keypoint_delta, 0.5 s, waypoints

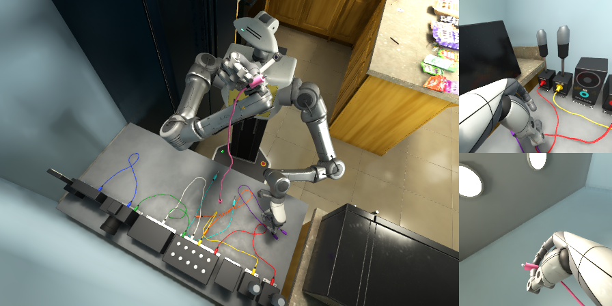R 59 308 314, 25 -33 -91, -77 -63 2, 0, tips 18 40 121, 20 62 123, 7 49 68, -11 47 60. L 213 1066 198, -34 93 -17, -46 0 89, 10, tips 17 -32 122, 18 -70 123, 7 -47 80, -11 -43 71. Base. Camera 1229, 3 88 47, 100 -4 0

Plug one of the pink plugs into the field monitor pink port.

R498500501t499517492i502482490m500500500r500500499 L499500501503499495499499503t500499500i500500500m500500500r500500499 B500496497
